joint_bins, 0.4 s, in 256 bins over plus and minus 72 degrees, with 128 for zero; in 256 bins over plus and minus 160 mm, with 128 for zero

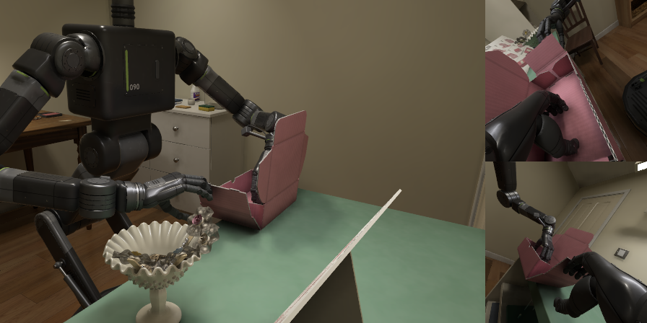R joints -6 47 -13 110 125 -37 -86, 378 -161 852, 35 62 -70, 35 61 72, 52, tips 15 15 124, 21 80 125, 4 84 125, -12 83 122, -28 85 110. L joints 39 37 -50 99 73 -67 -39, 421 98 797, 1 0 -100, -17 99 0, 59, tips 14 -11 124, 20 -84 125, 4 -86 125, -12 -88 121, -28 -90 109. Torso joints 297. Base. Camera 883 -808 1209, -48 83 -29, 86 51 3

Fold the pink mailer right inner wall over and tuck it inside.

157 132 105 128 110 125 155 146 128 120 128 128 132 128 128 127 128 128 128 128 128 128 128 128 128 128 128 128 128 128 172 128 128 128 128 128 128 128 128 128 128 128 128 128 128 128 128 128 128 128
